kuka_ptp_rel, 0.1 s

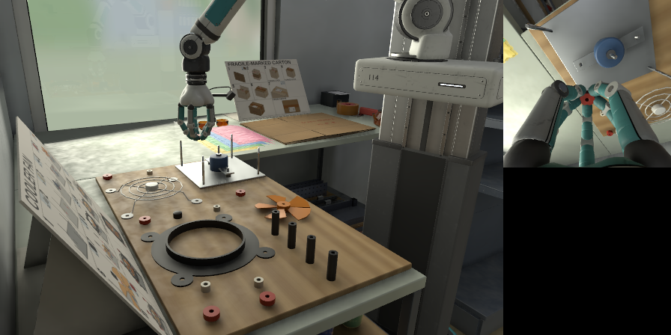R joints 57 49 91 1 39 -52, 375 -488 938, 1 0 -100, 100 -10 0, 19, tips 0 -17 146, 16 -5 146, 11 14 146, -10 15 147, -17 -6 146. Torso joints 809. Base. Camera 1072 445 1243, -66 -67 -33, -71 70 1

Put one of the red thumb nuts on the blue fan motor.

PTP_REL {A1 0.64, A2 0.60, A3 1.25, A4 0.13, A5 -1.89, A6 -2.49}
GRIP(4.3)
